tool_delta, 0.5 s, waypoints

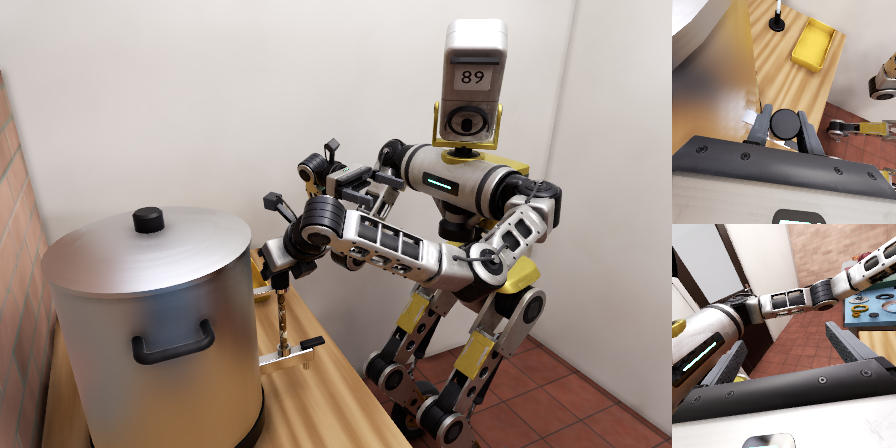R 104 356 997, 77 7 -63, -64 6 -77, 110. L -112 429 778, -44 71 56, 79 0 62, 33. Base. Camera 702, 0 40 92, 100 0 0

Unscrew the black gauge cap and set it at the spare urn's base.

R500500500 L498492498555500445468 B500500500
